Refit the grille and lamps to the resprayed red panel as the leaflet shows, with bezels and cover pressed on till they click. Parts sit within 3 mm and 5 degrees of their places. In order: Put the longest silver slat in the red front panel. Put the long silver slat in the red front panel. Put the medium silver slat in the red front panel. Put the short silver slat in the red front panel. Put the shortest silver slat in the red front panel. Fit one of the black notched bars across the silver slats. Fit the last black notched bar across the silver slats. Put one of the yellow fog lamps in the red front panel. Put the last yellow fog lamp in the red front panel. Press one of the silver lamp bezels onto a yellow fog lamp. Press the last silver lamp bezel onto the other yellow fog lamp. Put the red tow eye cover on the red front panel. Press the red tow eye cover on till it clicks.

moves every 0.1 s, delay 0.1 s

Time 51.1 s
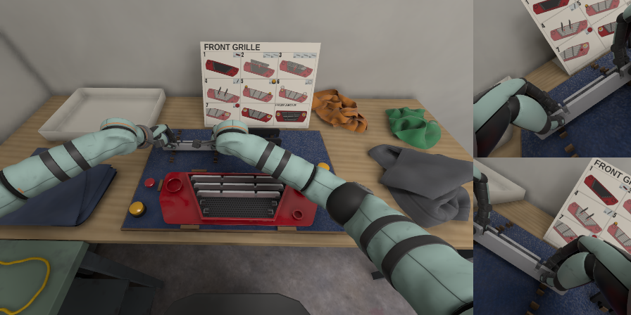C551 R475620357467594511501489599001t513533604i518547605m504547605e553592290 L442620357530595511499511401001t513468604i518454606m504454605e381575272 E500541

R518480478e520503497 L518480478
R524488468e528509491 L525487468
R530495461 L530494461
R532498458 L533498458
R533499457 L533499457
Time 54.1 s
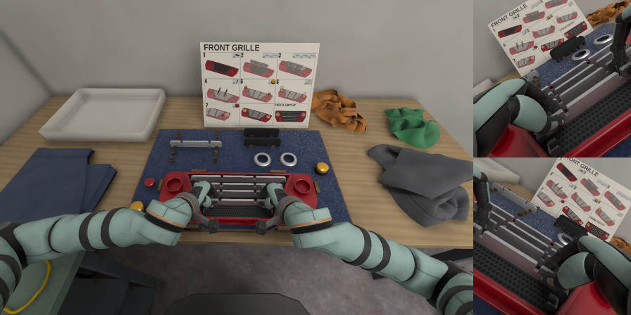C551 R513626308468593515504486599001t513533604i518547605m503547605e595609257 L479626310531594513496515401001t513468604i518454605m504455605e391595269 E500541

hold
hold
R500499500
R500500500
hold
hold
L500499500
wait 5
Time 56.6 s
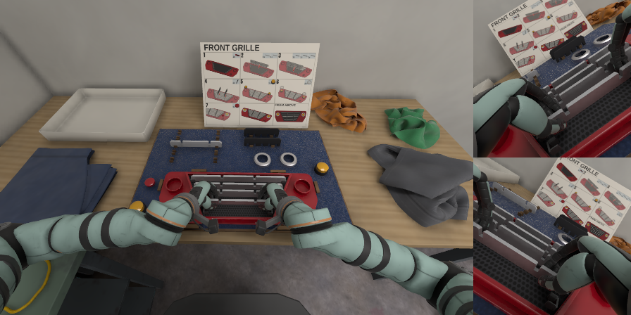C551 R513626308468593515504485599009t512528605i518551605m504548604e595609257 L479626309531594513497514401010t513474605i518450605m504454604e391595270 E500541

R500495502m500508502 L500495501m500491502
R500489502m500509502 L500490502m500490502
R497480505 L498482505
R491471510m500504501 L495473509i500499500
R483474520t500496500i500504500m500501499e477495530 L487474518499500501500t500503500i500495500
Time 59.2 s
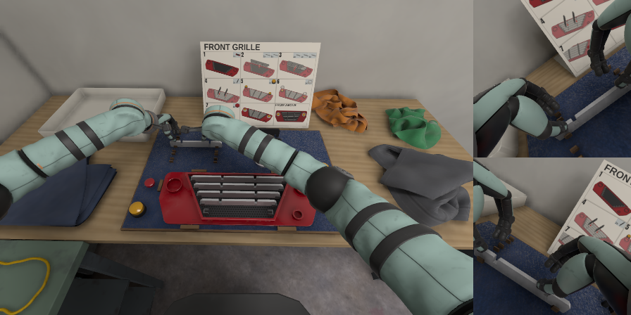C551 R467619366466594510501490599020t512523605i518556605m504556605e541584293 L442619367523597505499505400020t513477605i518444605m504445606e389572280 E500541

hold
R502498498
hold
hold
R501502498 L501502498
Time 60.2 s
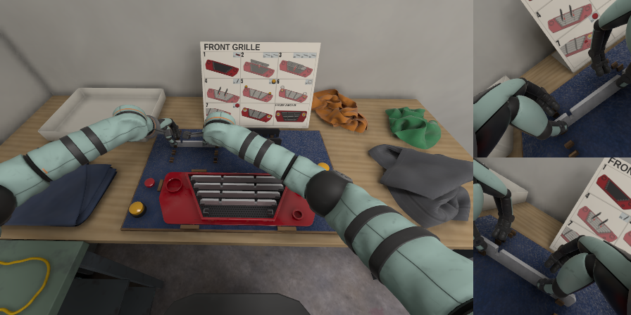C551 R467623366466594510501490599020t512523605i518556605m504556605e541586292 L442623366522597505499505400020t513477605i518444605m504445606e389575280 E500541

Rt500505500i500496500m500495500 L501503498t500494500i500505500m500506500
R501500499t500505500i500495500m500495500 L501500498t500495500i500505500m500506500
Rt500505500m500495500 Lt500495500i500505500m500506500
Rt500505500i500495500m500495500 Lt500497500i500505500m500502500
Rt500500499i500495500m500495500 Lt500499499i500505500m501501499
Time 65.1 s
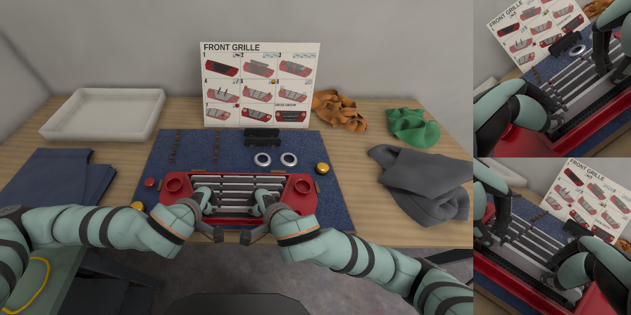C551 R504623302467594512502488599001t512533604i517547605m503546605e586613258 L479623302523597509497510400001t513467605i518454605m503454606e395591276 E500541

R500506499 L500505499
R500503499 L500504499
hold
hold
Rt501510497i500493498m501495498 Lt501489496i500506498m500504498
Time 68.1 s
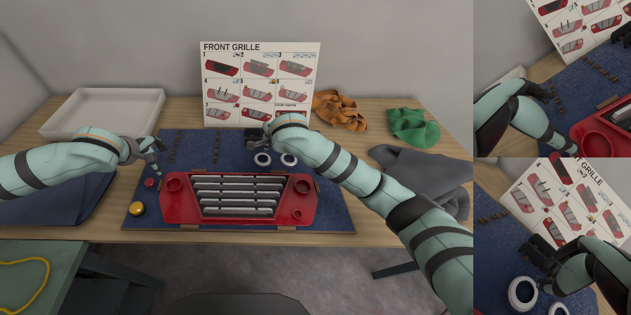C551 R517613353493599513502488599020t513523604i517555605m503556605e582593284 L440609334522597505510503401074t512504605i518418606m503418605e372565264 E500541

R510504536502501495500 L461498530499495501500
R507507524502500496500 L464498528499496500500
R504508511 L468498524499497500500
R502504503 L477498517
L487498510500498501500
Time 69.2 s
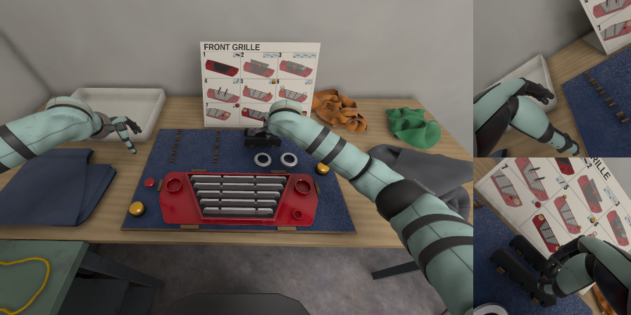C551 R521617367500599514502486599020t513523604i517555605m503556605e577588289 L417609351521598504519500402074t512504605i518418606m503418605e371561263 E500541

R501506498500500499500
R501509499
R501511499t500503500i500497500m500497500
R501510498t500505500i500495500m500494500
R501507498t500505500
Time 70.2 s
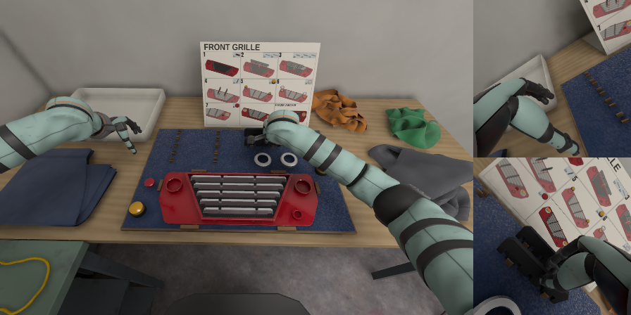C551 R521624367501599514502486599004t513530605i517547606m503546606e576590287 L417609351521598504519500402074t512504605i518418606m503418605e371561263 E500541

Rt500505498i500497498m500498498
Rt501510496i500496497m500497497
Rt501511496
Rt501511496i500495498m500496498
R501497499t501510497
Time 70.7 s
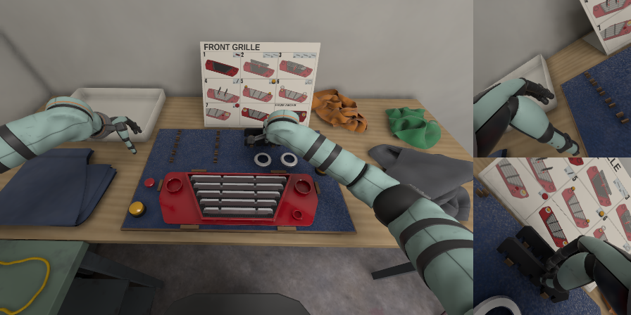C551 R521624367501599514502486599002t513531604i518546605m503546605e576590287 L417609351521598504519500402074t512504605i518418606m503418605e371561263 E500541

R501491499m501495498
R501484499t501509497
R500476498500499500500e502489506
R500471497499498500500
R499472493500494500500
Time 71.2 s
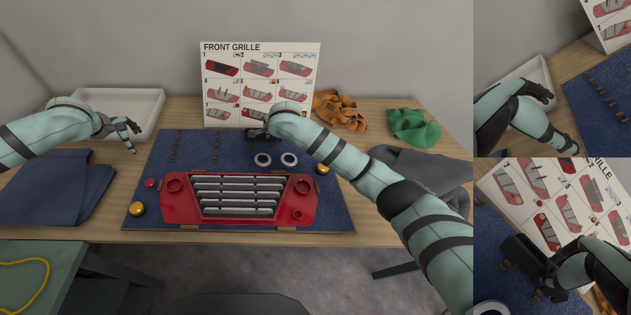C551 R521616367501599514500486599002t513531604i518546605m504545605e577588289 L417609351521598504519500402074t512504605i518418606m503418605e371561263 E500541

R498477488500490500500
R498486483500486500500
R497494480500483500500
R496497478500481500500
R496499478499480501500
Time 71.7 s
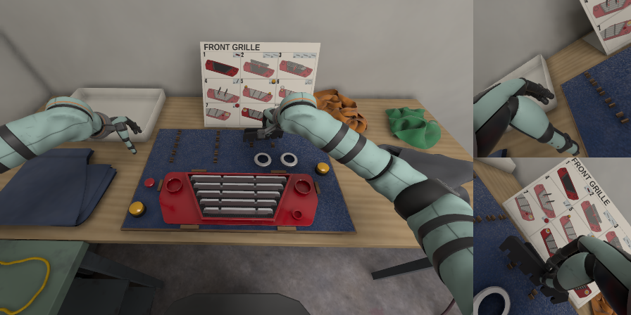C551 R519608359498599514476486596002t513531604i518546605m504545605e584585288 L417609351521598504519500402074t512504605i518418606m503418605e371561263 E500541

R496499478499481501500
R496499479500481500500
R496499479500480500500
R496499478499481501500
R496499478499481501500
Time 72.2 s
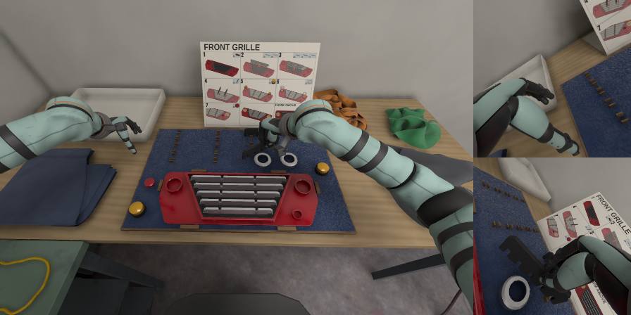C551 R516608347493599512443486581002t513531604i518546605m504545605e592584283 L417609351521598504519500402074t512504605i518418606m503418605e371561263 E500541

R496499479499481500500
R496499479500481500500
R496499478500480500500
R495499478499480500500
R495499479499481500500
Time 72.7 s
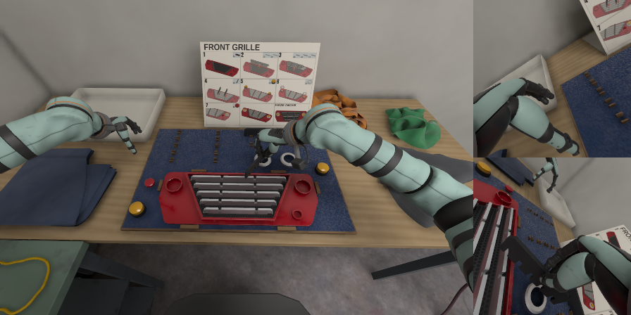C551 R514608337490599509420486558002t513531604i518546605m504545605e597583280 L417609351521598504519500402074t512504605i518418606m503418605e371561263 E500541

R495498479499481501500
R495499479500481501500
R495499479500481500500
R496499479499481500500
R496501481499482500500
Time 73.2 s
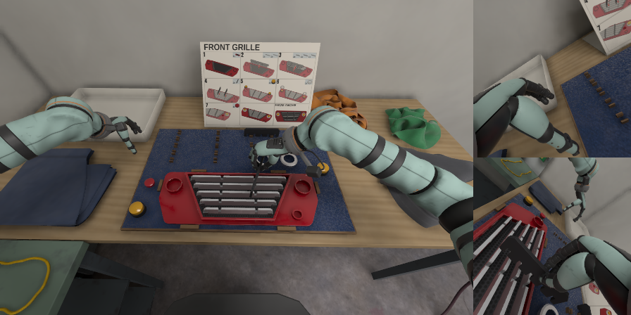C551 R510608324487599504404486522002t513531604i518546605m504545605e599582280 L417609351521598504519500402074t512504605i518418606m503418605e371561263 E500541

R496504483500484500500
R497507488500489500500
R499508492499494500500t500510497i499494498m500497499
R500505496
hold
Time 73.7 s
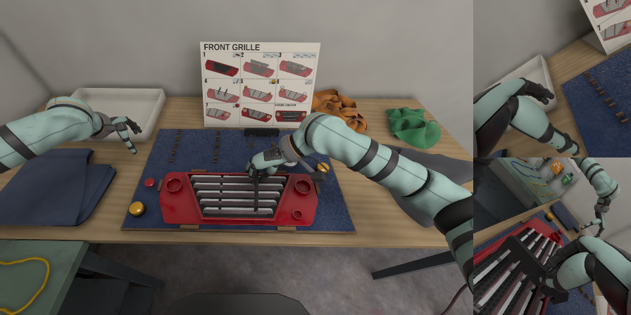C551 R509612317486599500401486501002t513531604i518546605m504545606e598584280 L417609351521598504519500402074t512504605i518418606m503418605e371561263 E500541

hold
R501498499
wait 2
R500500499501499499500
R500501499501498498500
R500501499500497498500
R500501500500497497500
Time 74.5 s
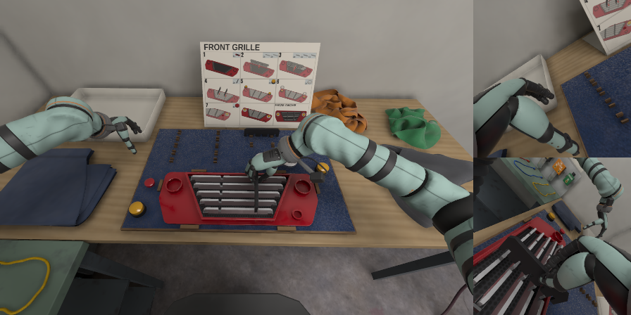C551 R509613317488599501401488500002t513532605i517546605m504546606e597584280 L417609351521598504519500402074t512504605i518418606m503418605e371561263 E500541

R500502500501498497500
R500504499501498499500
R501506498500499500500
R501507498
R501508499
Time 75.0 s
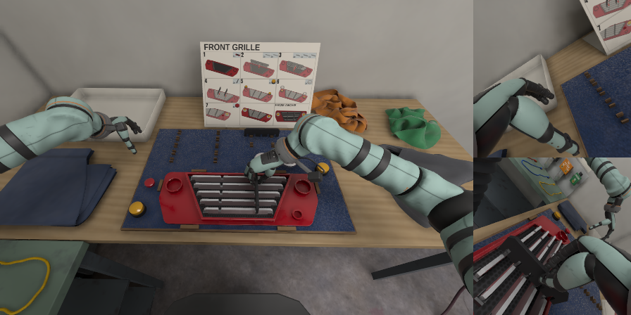C551 R509615318491600501400491496002t513532605i517546605m504546606e596584281 L417609351521598504519500402074t512504605i518418606m503418605e371561263 E500541

R501508500
R500507499
R500507499
R501506499
R501505499
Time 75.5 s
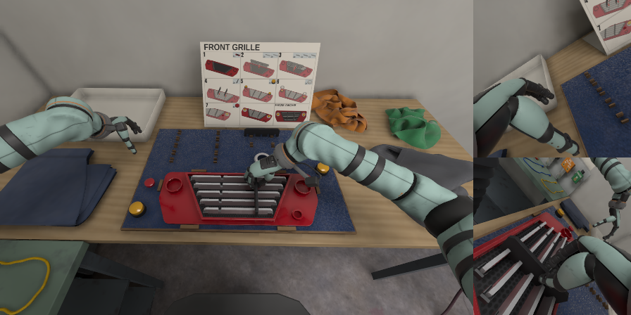C551 R509620318491600500400491496002t513532605i517546605m504546606e595587280 L417609351521598504519500402074t512504605i518418606m503418605e371561263 E500541

hold
R500500499
hold
hold
Rt500507498i500495498m500497499
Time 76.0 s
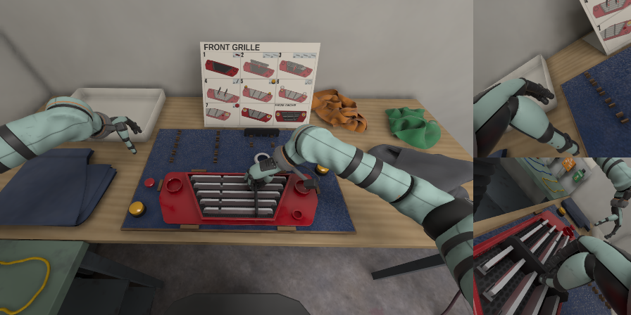C551 R509622318491600501400491496002t513531605i517546605m504545606e595588279 L417609351521598504519500402074t512504605i518418606m503418605e371561264 E500541

Rt500502499i500498499m500499499
Rt500499500i500501500m500501500
Rt500499500i500502500m500502500
Rt500499500i500502500m500502500
Rt500498500i500503500m500503500
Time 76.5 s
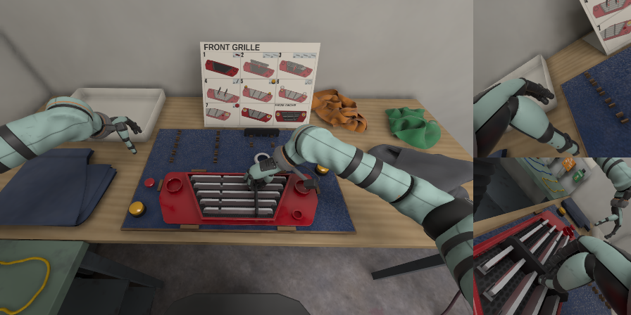C551 R509622318491600501400491496005t513529605i518547605m503546605e595588279 L417609351521598504519500402074t512504605i518418606m503418605e371561264 E500541

Rt500495500i500506500m500508500
Rm500507500
Rt500497500
Rm500501500
R501497499
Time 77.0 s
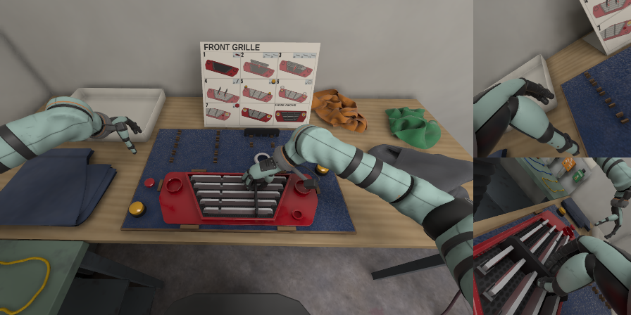C551 R509622318491600501400491496016t513525605i518553605m503554605e595588279 L417609351521598504519500402074t512504605i518418606m503418605e371561263 E500541

R501492499
R501486500
R501478504500504500500
R502473509500508500500t500498500i500502500m500502500
R504480516500513500500
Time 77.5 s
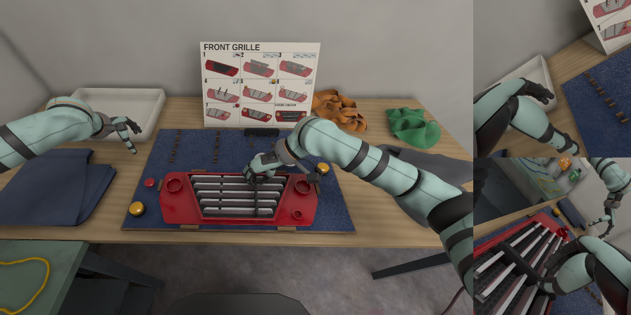C551 R509615319491600501400491500016t513525605i518554605m503554605e596584281 L417609351521598504519500402074t512504605i518418606m503418605e371561263 E500541

R505491521500517501500
R506496523501518501500e499502500
R506498523501518500500e497503500
R506499523501518500500
R505498523501518501500
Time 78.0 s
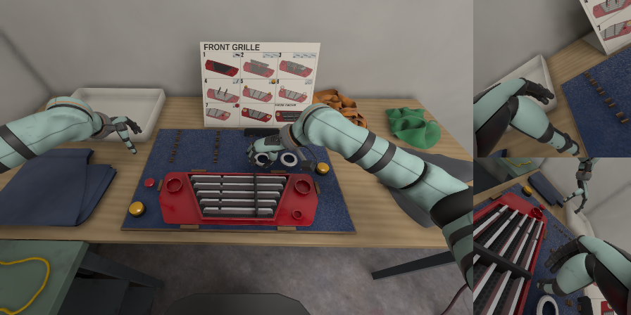C551 R512612332492600504406491532020t513523605i518555605m503556605e596582282 L417609351521598504519500402074t512504605i518418606m503418605e371561263 E500541

R505498522501518501500
R505499522501519500500
R505499523501519500500
R505499523501518501500
R505499523501518501500
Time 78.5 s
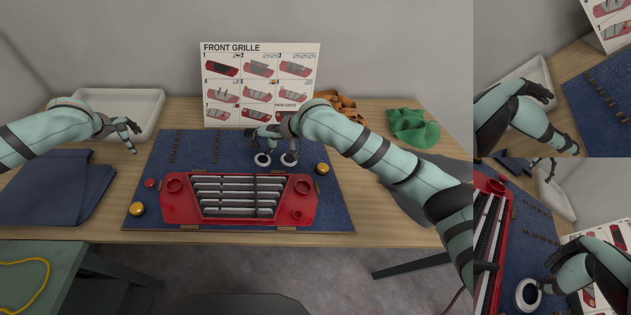C551 R514612345492599507422490562020t513523605i518556605m503556605e594582284 L417609351521598504519500402074t512504605i518418606m503418605e371561263 E500541

R505499523501519500500
R506499523501519500500
R505499522501518500500
R505498523501518500500
R505498523501519500500
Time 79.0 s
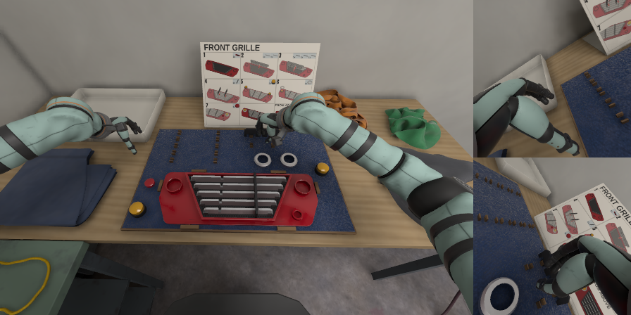C551 R517612357494599510446489583020t513523605i518556605m503556605e588582287 L417609351521598504519500402074t512504605i518418606m503418605e371561263 E500541

R505499523501519500500
R505499523502518500500
R505499522502518500500
R505499522501518500500
R505503521501517500500
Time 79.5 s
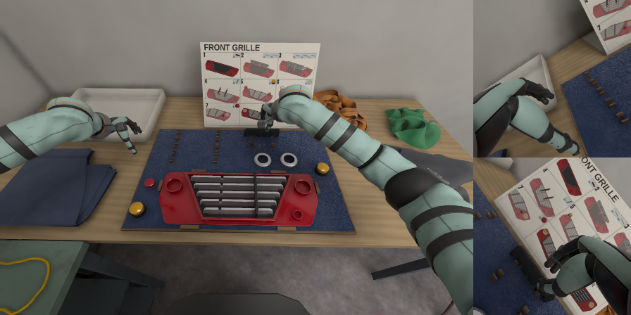C551 R519612371497599512478487597020t513523605i518556605m503556605e579581291 L417609351521598504519500402074t512504605i518418606m503418605e371561263 E500541

R504507518501515500500
R503510511501510499500
R502510505501505499500
R501506501501502500500
hold
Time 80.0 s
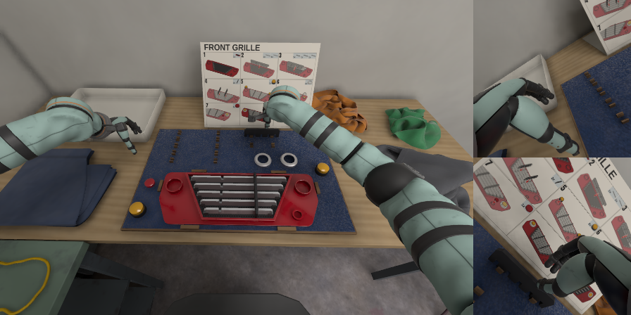C551 R521616380500599513500487599020t513523605i518556605m503556605e570581294 L417609351521598504519500402074t512504605i518418606m503418605e372561263 E500541

hold
hold
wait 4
R502502498
R502506497
R502509498
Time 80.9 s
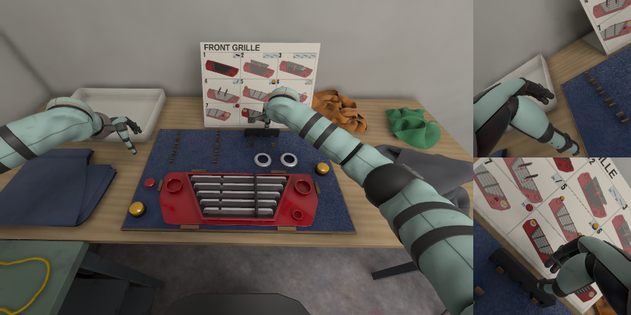C551 R521617380500599514501486599020t513523605i518556605m503556605e570582294 L417609351521598504519500402074t512504605i518418606m503418605e371561263 E500541

R501512498t500504500i500497500m500497500
R501511498t500507500i500495500m500495500
R501507498i500495500m500495500
Rt500506500i500495500m500495500
R500500499t500506500i500495500m500495500
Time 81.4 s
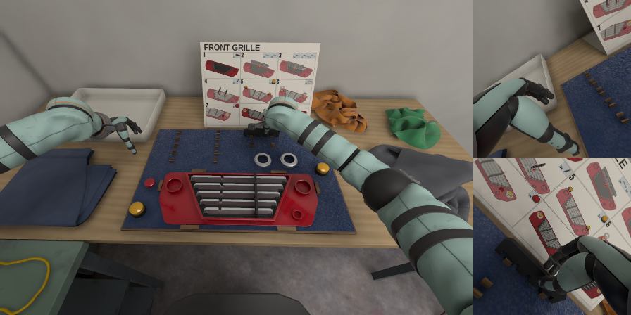C551 R522623379500599513501487599011t513528605i518551605m503552605e570584293 L417609351521598504519500402074t512504605i518418606m503418605e371561263 E500541

Rt500506500i500495500m500495500
R501498499i500494500m500494500
Rt500504498i500498499m500499499
Rt501509496i500496497m500498498
Rt501512495i499495497
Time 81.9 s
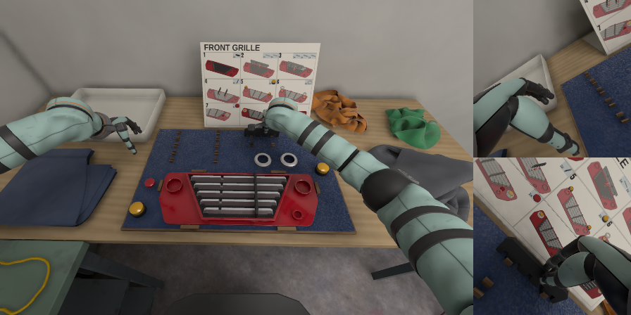C551 R522624379500599514501486599003t513531606i518547606m503547606e570585293 L417609351521598504519500402074t512504605i518418606m503418605e371561263 E500541

Rt501511496
Rm500497499
R501497498t501509497
R501492498
R501485499
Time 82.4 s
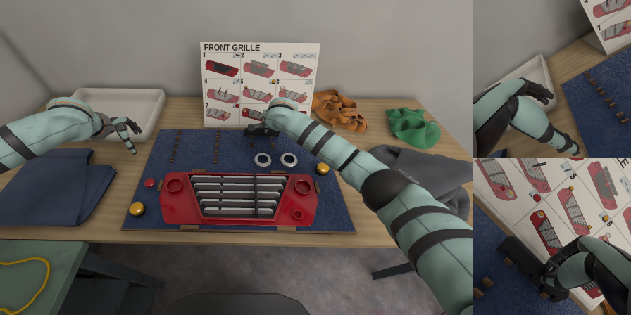C551 R522624379500599514501486599002t513533604i517548605m503548605e570585293 L417609351521598504519500402074t512504605i518418606m503418605e371561263 E500541

R500477499
R500471498
R499470495499498500500
R497472491499494500500
R492480485500489500500
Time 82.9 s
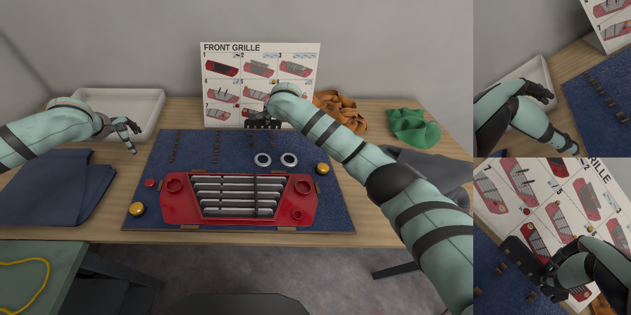C551 R521613379500599513500487599002t513533604i517548605m503548605e571581294 L417609351521598504519500402074t512504605i518418606m503418605e371561263 E500541

R489489479500486500500
R487494476500483500500
R487497474500482500500e514502495
R486499474500482501500
R486500474499481501500
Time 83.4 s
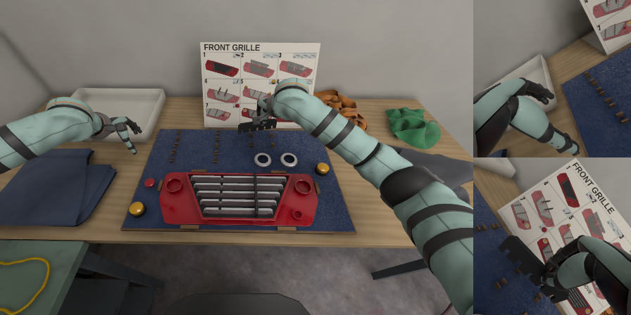C551 R515606368497599513473486595002t513533604i517548605m503548605e578581292 L417609351521598504519500402074t512504605i518418606m503418605e371561263 E500541

R486499474499481500500
R486499474499481500500
R485499474499481501500
R485499474500482501500
R486499474500482500500
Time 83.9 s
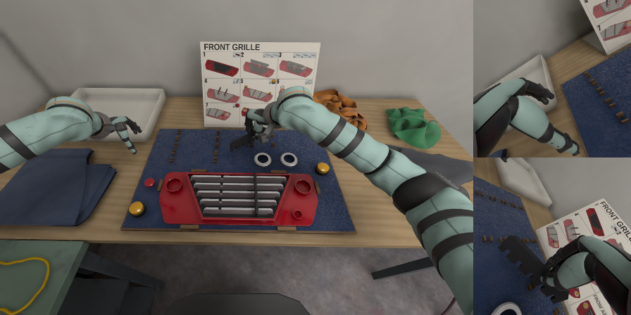C551 R506606354492599511441487580002t513533604i517548605m503547605e583582289 L417609351521598504519500402074t512504605i518418606m503418605e371561263 E500541

R486499474499481500500
R485499474499481501500
R485499475499481501500
R485499475500481500500t500509497i500493498m501496498
R485499474500482500500
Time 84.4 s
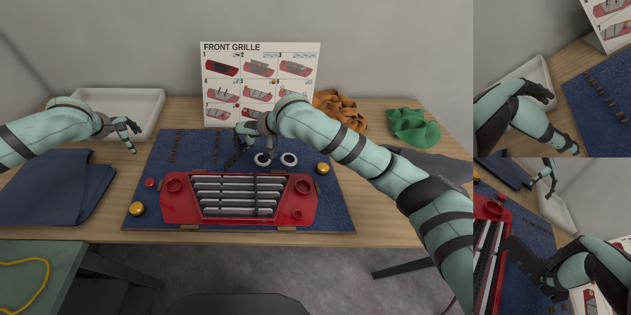C551 R499606341489599508419487558002t513533604i517548605m503547605e584583289 L417609351521598504519500402074t512504605i518418606m503418605e371561263 E500541

R485498474499482500500
R486498474499481500500
R486499475500481501500
R486500475500482501500
R487504478499484500500
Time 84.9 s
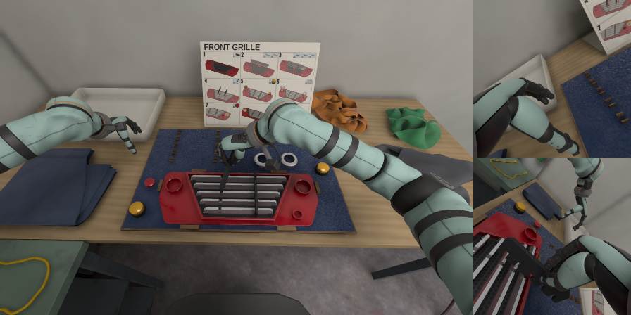C551 R490606327488599504404487526002t512533605i517547605m504547605e581583290 L417609351521598504519500402074t512504605i518418606m503418605e371561263 E500541

R490509482499487500500
R494511488500492500500
R498511493500496500500
R500506497
hold
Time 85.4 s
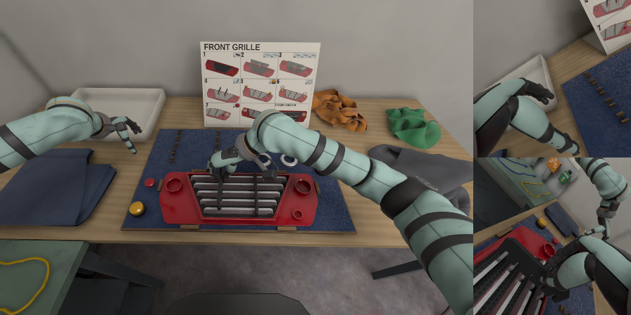C551 R484611318487599500401487502002t512533605i517547605m504547605e578586289 L417609351521598504519500402074t512504605i518418606m503418605e372561263 E500541

R501499499
hold
R501499499
R501502500499500500500
R501506500497500500500
R501508499
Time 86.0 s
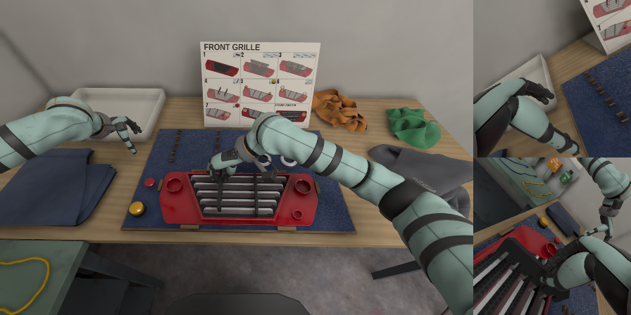C551 R484613318487599499401487502002t512533605i517547605m504547605e577587289 L417609351521598504519500402074t512504605i518418606m503418605e371561263 E500541

R501508499
R501508499
R501508499
R501508499
R501508499
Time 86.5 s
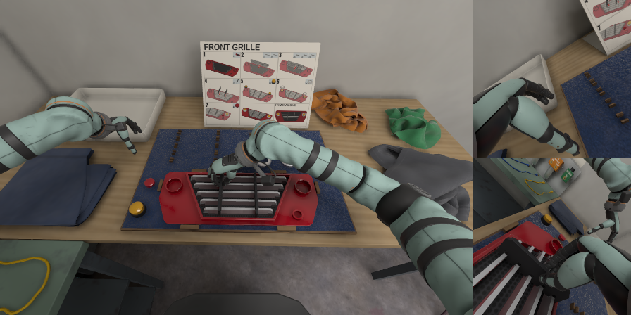C551 R484618318487599497401487502002t512533605i517547605m504547605e577590288 L417609351521598504519500402074t512504605i518418606m503418605e371561263 E500541

R501507499
R501506499t502509497i500494498
hold
hold
hold
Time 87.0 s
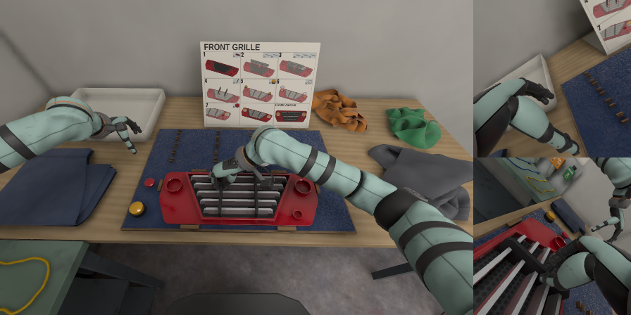C551 R484622318487599497401487502002t513533605i518547605m504547605e576592286 L417609351521598504519500402074t512504605i518418606m503418605e371561263 E500541

Rt500505499i500497499m500498500
Rt499500500i499500500m500499500
Rt500499500i500501500m500501500
R500499499t500499500i500502500m500502500
Rt500498500i500503500m500503500
Ri500503500m500504500
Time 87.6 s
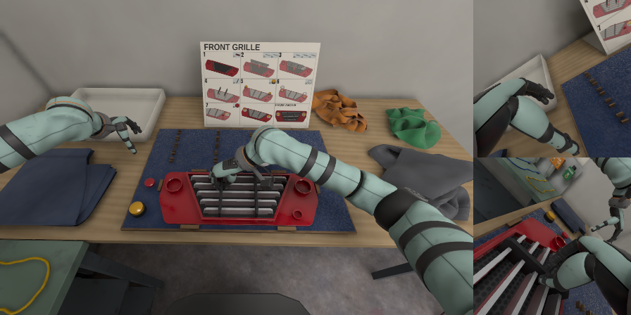C551 R484622318487599497401487502005t513530605i518548606m504548605e576592286 L417609351521598504519500402074t512504605i518418606m503418605e371561263 E500541

Rt500495499i500505500m500507500
Rm500506500
Rm500502500
Rt500498500
R501495499
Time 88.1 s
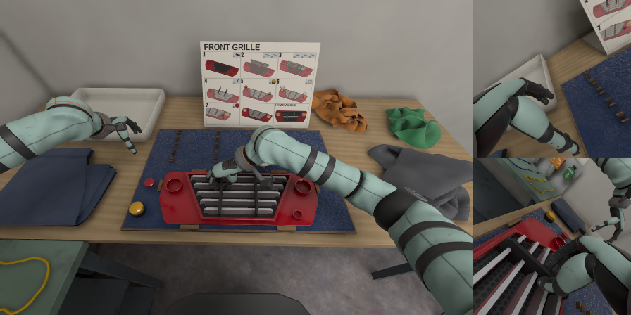C551 R484622318487599497401487502016t513526604i518553606m504555605e576592286 L417609351521598504519500402074t512504605i518418606m503418605e371561263 E500541

R501489499
R498481498500502500500
R491474497499506500500e494491508
R483476495497510501500t500495500i500506500m500506500
R475486493496514502500t500489500i500511500m500511500
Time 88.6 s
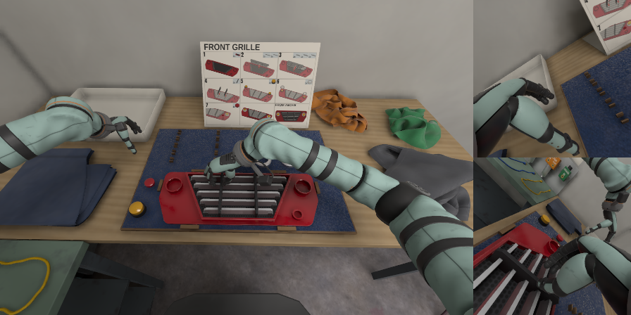C551 R482615317487599497401487506016t512525604i518554606m504554605e576589289 L417609351521598504519500402074t512504605i518418606m503418605e371561263 E500541

R470494492495517502500t500484500i500516500m500516500
R469497492495518502500
R470499492496518502500
R470499492496518502500
R469499491496518502500
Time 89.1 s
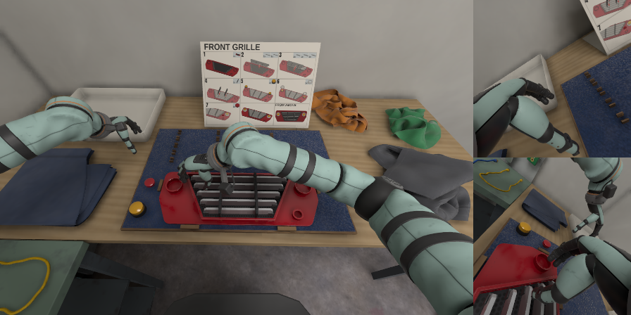C551 R466612314483598493408486538048t512509605i518570606m504570605e565589291 L417609351521598504519500402074t512504605i518418606m503418605e372561263 E500541

R469499491496517502500e468510495
R470499492496517502500
R470499492495518502500
R469499491495518502500
R469499491496518502500
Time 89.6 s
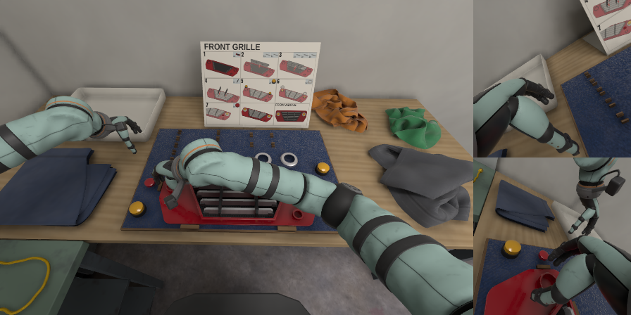C551 R448611310477597490427489567050t512508604i518571606m504571605e547593289 L417609351521598504519500402074t512504605i518418606m503418605e372561263 E500541

R470499491496518502500e465498491
R470500491496518502500e468488497
R472505492496517502500e471483500
R476513493497514501500e475483500
R483516495498510501500e482485501
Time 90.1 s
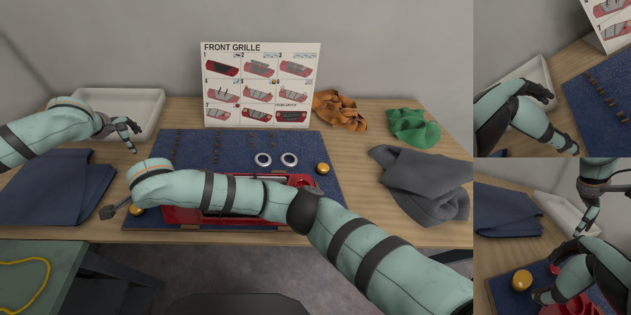C551 R431613306470595490453494588050t512508604i518571606m504571605e529589286 L417609351521598504519500402074t512504605i518418606m503418605e372561264 E500541

R492514497499506501500e492488503
R499509498e498492504
R501503499
hold
hold
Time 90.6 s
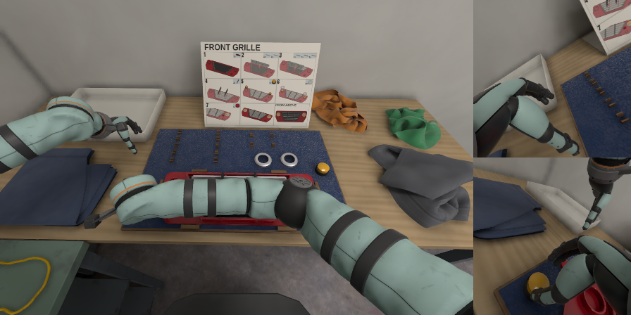C551 R426620304468594492463496593050t512508604i518571606m504571605e524584287 L418609351521598504519500402074t512504605i518418606m503418605e372561264 E500541

R501502498
R501506498e501497502
R501510498e501492505
R502512498t500503500i500498500m500497500e500491505
R502510499t500506500i500495500m500495500e500493503
